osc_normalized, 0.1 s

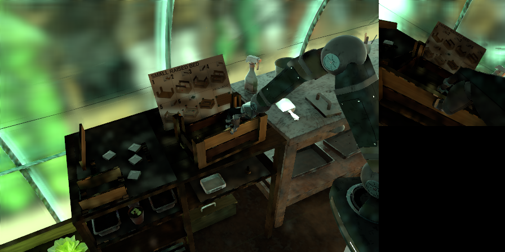R 404 -459 132, 23 4 -97, 31 -95 4, 7, tips 15 33 124, 24 54 126, 6 57 123. Base. Camera 529 479 908, 4 -79 -62, -100 2 -10

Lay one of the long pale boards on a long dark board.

[0.000, 0.000, 0.000, 0.000, 0.000, 0.000, 1.00, 0.000, 0.000, 0.000, 0.000, 0.000, 0.000, 0.000, 0.000, 0.000, 0.000, 0.000, 0.000]
